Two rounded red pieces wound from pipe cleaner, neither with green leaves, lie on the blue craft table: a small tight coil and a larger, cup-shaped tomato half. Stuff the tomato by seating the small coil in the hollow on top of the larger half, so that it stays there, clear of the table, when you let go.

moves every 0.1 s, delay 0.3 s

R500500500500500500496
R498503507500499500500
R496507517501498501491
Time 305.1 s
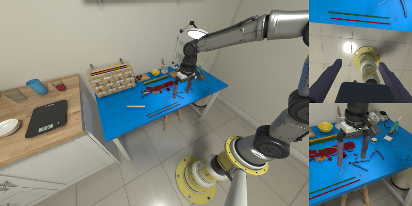C547 R538601358500600500588500547080e587511312

R494512528501496501500
R492515536501495501495
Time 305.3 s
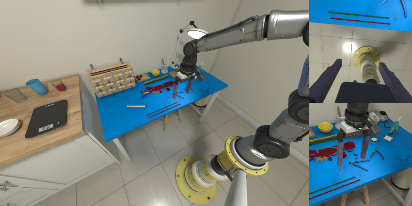C547 R537602359500600500588500547076e586511313

R491518541502495501500
R489519544503494501496
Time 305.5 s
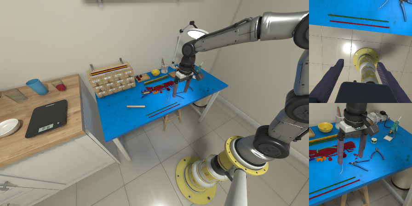C547 R537603363499600501587500549071e585512314

R489520545503494502500
R490521544502494502495
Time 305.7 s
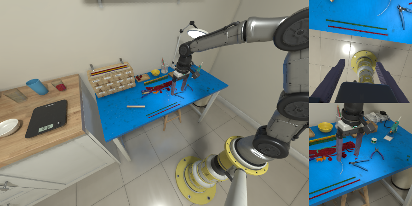C547 R535607372499600501585501552066e582515320

R490523544502494501500
R489523544503494501496
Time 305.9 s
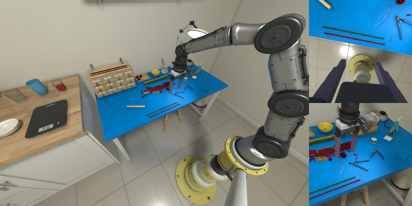C547 R532611382498600503583500556062e578519327

R489524543503493502500
R490525542503493502495
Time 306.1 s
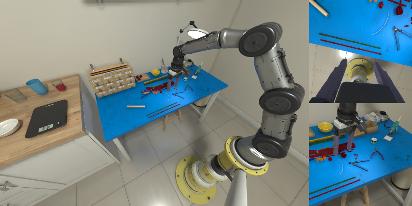C547 R530616391496600504580501560057e575524334

R490527541503494501500
R490529540503494501496
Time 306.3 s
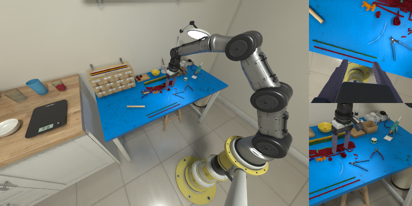C547 R528621401496600505577500564053e572531341

R490531538503494501500
R490533537503494501495
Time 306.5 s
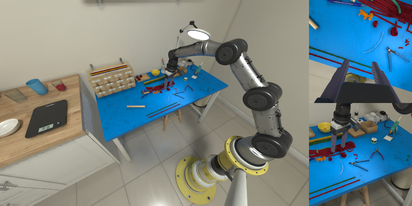C547 R526627410494600507574500568048e569538348

R490534533503494501500
R491534527503495501496
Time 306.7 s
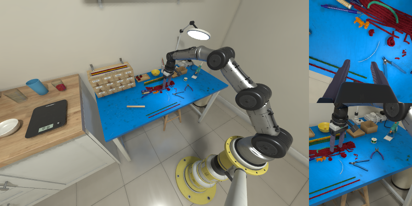C547 R524634419493599508570499571044e567547355

R493532521503495501500
R494529516503496501495
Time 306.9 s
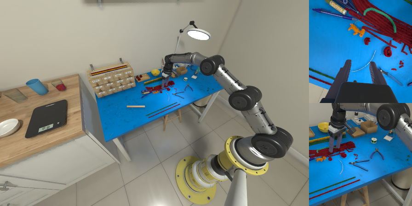C547 R522641427492599509567498574039e565557360

R496524511502497501500
R497518506502498501500
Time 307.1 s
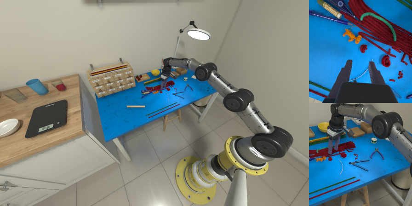C547 R520649432492599511564497577035e563568365

R498512503501499501500
hold
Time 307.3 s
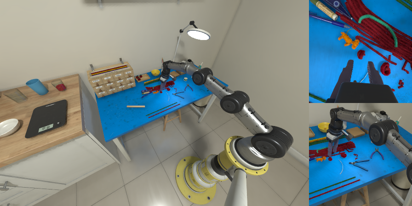C547 R519655435491599512562496578030e562576367

hold
hold
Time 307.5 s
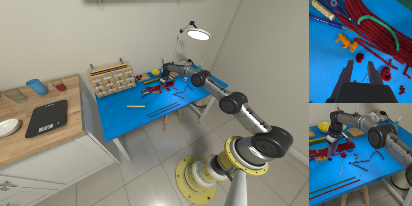C547 R518658436490599513561496579030e562580368

hold
R499504500
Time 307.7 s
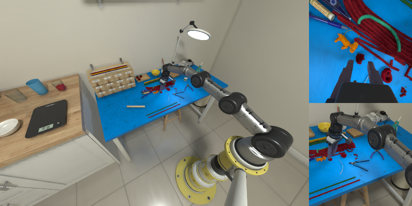C547 R518659436490599513561496579030e562581368

R498509500
R497513501
R498514502
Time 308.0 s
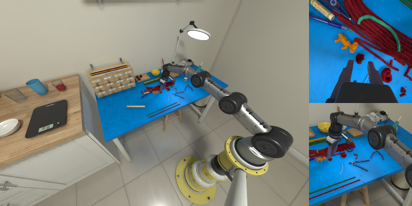C547 R518659436490599513561496579030e562581368

R499512501
R499508501
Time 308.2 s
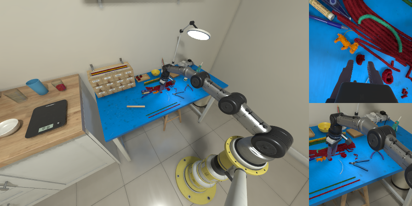C547 R518661436490599513561496579030e562583368

hold
hold
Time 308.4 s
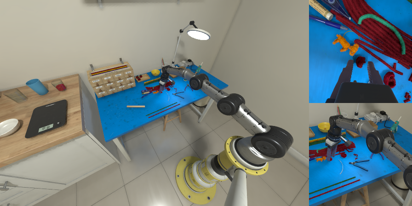C547 R517664437490599513561496579030e561586368

hold
R500500500500500499496
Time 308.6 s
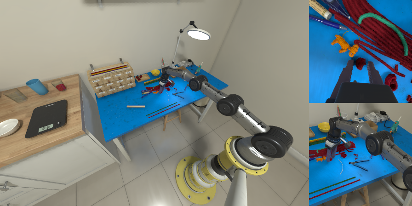C547 R517666437490599513561496579030e561588369

hold
R500500500500500500496
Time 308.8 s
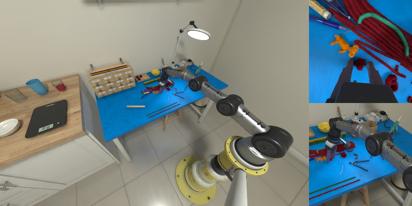C547 R517666437490599513561496579030e561588369

hold
R501500500500500500496
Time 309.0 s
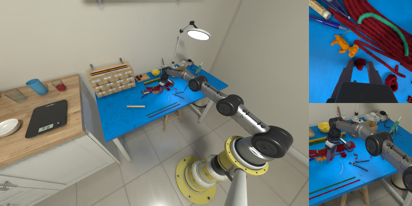C547 R517666437490599513561496579026e561589369

hold
R500500500500500500496
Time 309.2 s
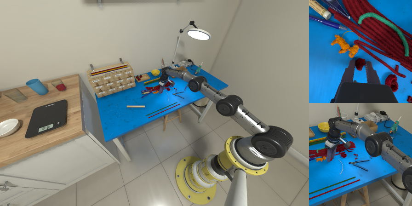C547 R517666437490599513561496579022e561589369

hold
R500500500500500500496
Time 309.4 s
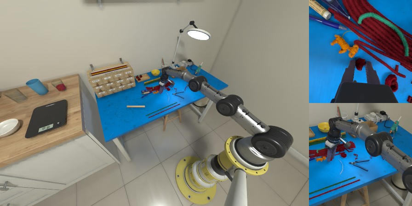C547 R517666437490599513561496579021e561589369

hold
R500500500500500500496
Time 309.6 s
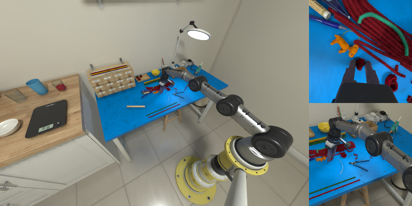C547 R517666437490599513561496579019e561589369

hold
R500500500500500500496
R502494500
R505483500500500500496
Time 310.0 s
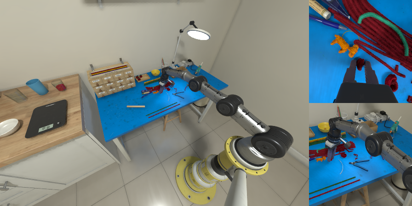C547 R517666437490599513561496579017e561589369

R512475503
R523475508500500499506
R530481513
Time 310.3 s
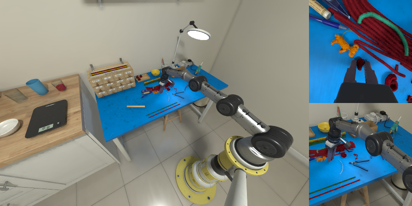C547 R517665437490599513561496579016e561587368

R533489516
R529498515500500499506
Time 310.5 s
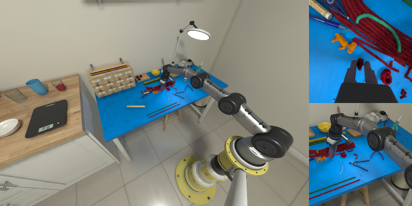C547 R520659438490599513561496579016e563582368

R521505513
R512506508
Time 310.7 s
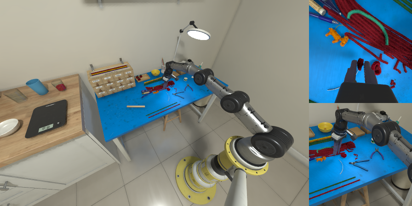C547 R526655440491599513561495579015e567578370

R505503503501500500500
hold
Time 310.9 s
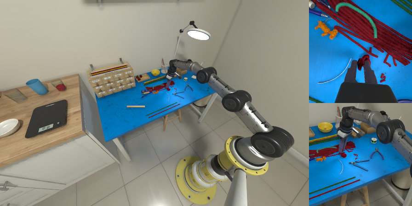C547 R533654444491599513561495579015e570577372

hold
R500500500
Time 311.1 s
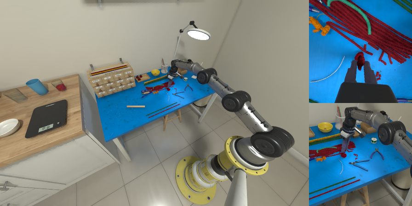C547 R536656446491599513561495579014e572579373

R500503500
R499508501
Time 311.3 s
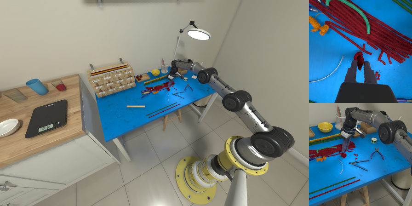C547 R536656446491599514561494579014e572578373

R499510501
R499509501
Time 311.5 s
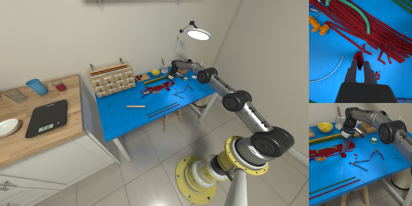C547 R536656446491599514561494579014e572578373

R499507501
R499505501
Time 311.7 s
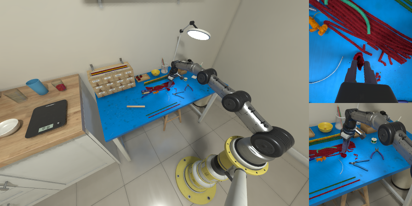C547 R536658446492599514561494579014e572580373

hold
hold
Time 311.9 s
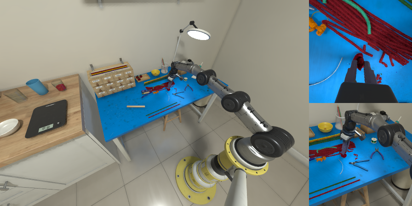C547 R536660446491599514561494579014e571582373

R500500500500500500506
hold
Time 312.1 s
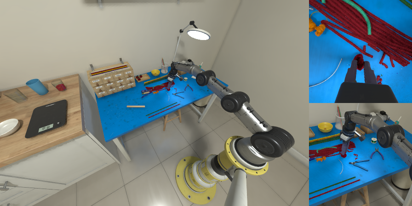C547 R536661446491599514561494579014e571583373

hold
hold
hold
R500500500500500500524
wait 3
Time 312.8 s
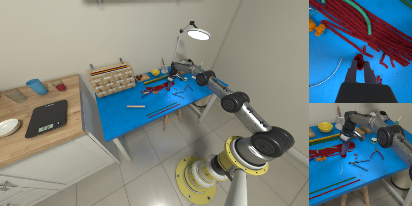C547 R536661446491599514561494579014e571583373

R501495499500500500518
R502485498
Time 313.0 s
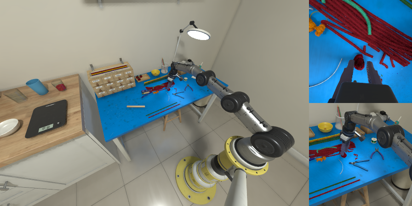C547 R536661446491599514561494579038e571583373

R503471496500500500522
R503459495
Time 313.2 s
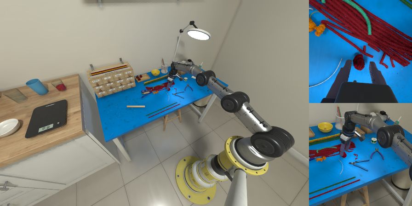C547 R536661446491599514561494579038e571583373

R504457494500500500510
R504462494
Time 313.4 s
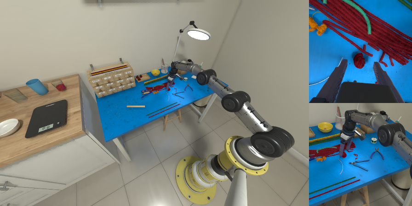C547 R536658446491599514561494579056e572580373

R503473496
R501488498
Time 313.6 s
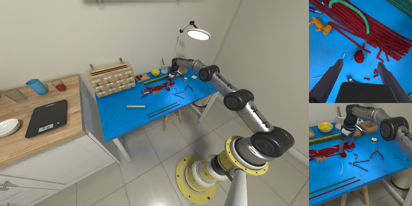C547 R537649445491599514561494579074e572573371

hold
hold
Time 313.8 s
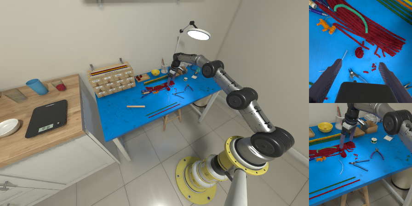C547 R538640444491599514561494579080e573566369

hold
hold
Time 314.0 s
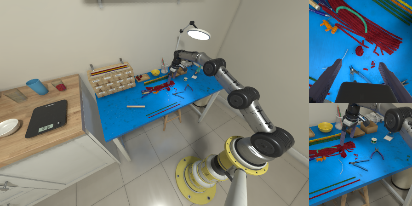C547 R538637443491599514561494579080e574564369

hold
hold
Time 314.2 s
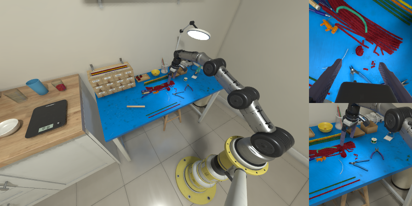C547 R538637443491599514561494579080e574564369

hold
hold
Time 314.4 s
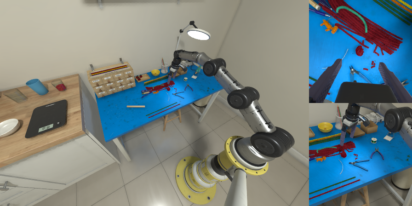C547 R538637443491599514561494579080e574564369

hold
hold
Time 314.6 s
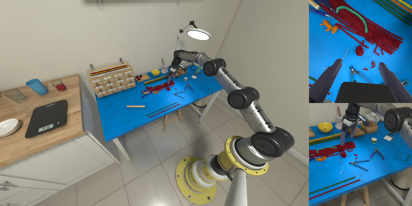C547 R538637443491599514561494579080e574564369

hold
hold
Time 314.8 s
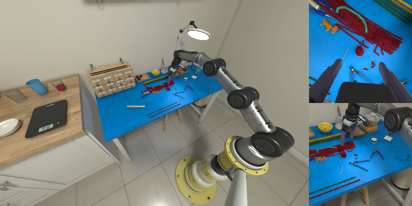C547 R538637443491599514561494579080e574564369

done
